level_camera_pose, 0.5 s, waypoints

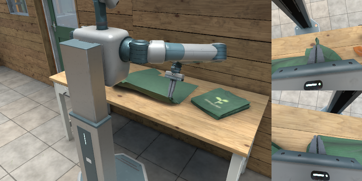R 221 757 1331, -23 92 -31, -80 0 60, 4. L -168 671 1547, -21 94 -28, -80 0 59, 5. Base. Camera 1648, -1 47 88, 100 3 0
R555689583477592469420500560004 L458668637479594472420500559005 B500500500

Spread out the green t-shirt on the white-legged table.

R551695577485597480420500560007 L451679627484596477420500559007
